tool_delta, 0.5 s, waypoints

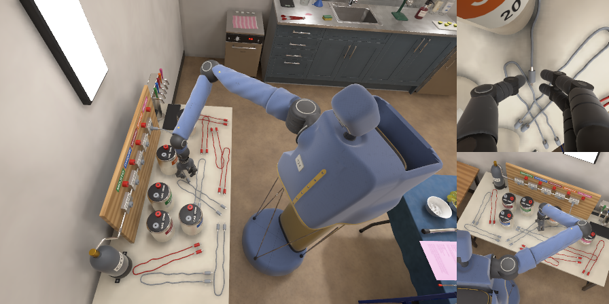R -195 1390 766, 0 100 0, 87 0 49, 27, tips 0 -26 177, 15 24 178, -15 24 178. Base. Camera 1460, 5 82 57, 100 -6 0

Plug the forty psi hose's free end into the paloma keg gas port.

R504510546500500493501t500500500i500500500m500500500 B500500500
